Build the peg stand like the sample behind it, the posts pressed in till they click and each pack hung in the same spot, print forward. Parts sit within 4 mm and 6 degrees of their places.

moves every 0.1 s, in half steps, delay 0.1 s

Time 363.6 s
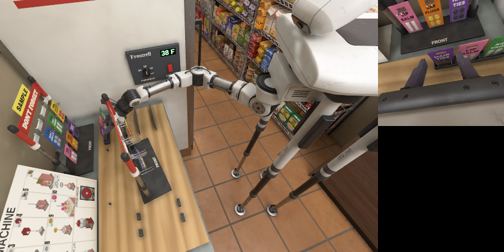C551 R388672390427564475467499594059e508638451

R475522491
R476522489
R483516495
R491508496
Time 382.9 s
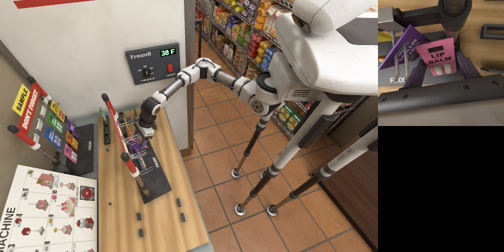C551 R431685373459586471442500581063e515632458

R500500500500500502497
hold
R500500500500500500497
hold
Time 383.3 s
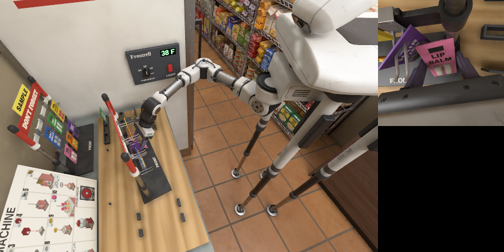C551 R431685373458586471442500581057e515632458

R500500500500500500497
hold
R500500500500500500497
hold
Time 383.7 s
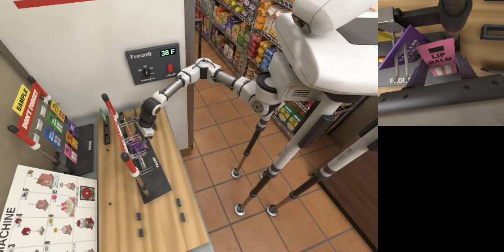C551 R431685373458586471442500581055e515632458

hold
hold
R512492511
R525486519500500502500
R539486530497500504500
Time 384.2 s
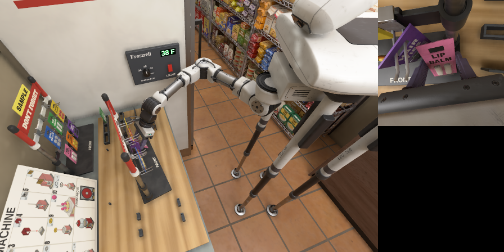C551 R432684374458586471442500581054e516632459

R548490534495502507500e556498548
R550490524492502511500
R549486510491502515500
R544482492488504518500
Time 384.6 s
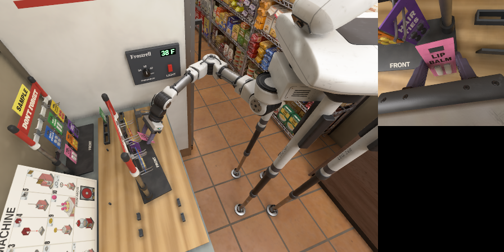C551 R441682380453583468443499582054e526632468

R541480477484506521500
R533484456485504524500
R527490436488502522500
R523496415490500520500e472556476
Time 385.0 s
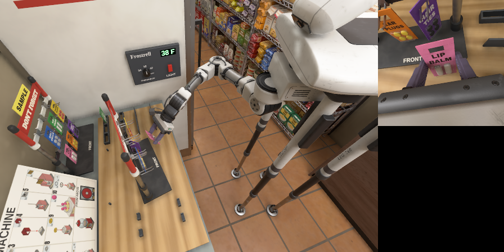C551 R450678375440571462446499584054e534639473

R519498402490500522500e457562461
R524498397488500522500
R530498400488502522500
R538494412486506522500
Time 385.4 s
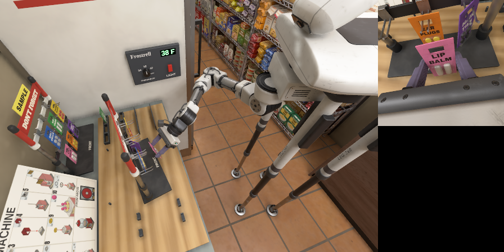C551 R455677353429555456446497584054e524657462

R543490425486508522500e477578442
R532488441486508518500e481560449
R511492453489506512500e481542453
R485498464495504507500e479524461
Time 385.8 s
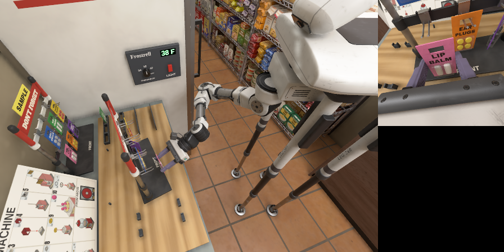C551 R462675339420541456451499587054e521669453

R471500472497502504500e479508471
R478500486
R493500497
hold
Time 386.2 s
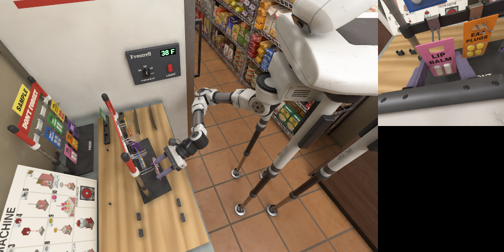C551 R458675333418537456453500588054e517672447

hold
hold
R498498498500500498500
R496498497503500496500
R496500497503500496500
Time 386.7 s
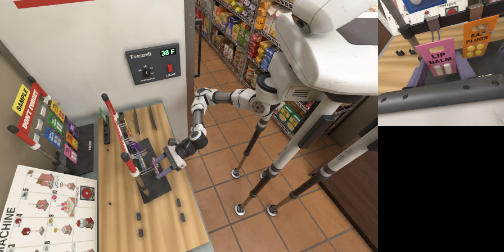C551 R458674333418538456453500588054e516672447

R496500497
R494500497500500498500
R493500497
R491502496
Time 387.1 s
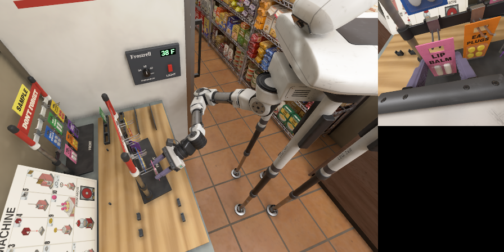C551 R457674333419540457453500588054e515671446

R489502496
R491502494
R491502494
R491502494
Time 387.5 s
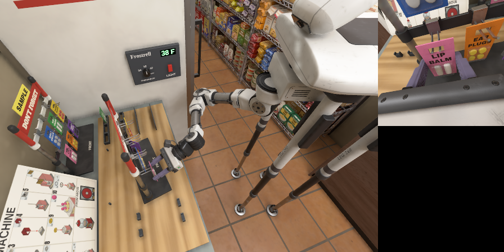C551 R455675331419540457453500588054e514670445

R491502494
R491502494
R491500496
R491500496
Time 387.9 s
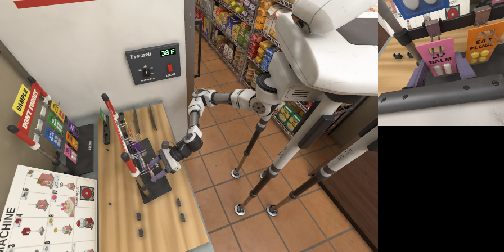C551 R453675330419540457453500588054e513671443

R491500496
R491502496
R491502494
R491504494e493494495
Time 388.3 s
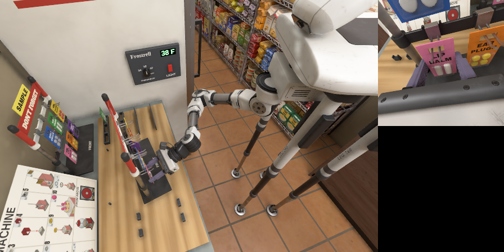C551 R451676329419540457453500588054e512671442

R493504497
hold
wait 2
R500500500500500500512
hold
